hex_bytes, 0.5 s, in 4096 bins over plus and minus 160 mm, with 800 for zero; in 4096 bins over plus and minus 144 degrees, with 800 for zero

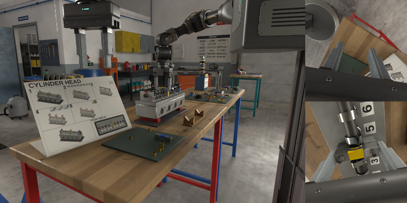R 62 174 1214, 0 100 0, 85 0 -52, 80. L -129 8 453, 0 100 -1, -97 0 23, 48. Base. Camera 343, 0 21 98, 100 0 0

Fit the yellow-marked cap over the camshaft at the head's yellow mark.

7FD802812803806800219800800800800800800914800800800
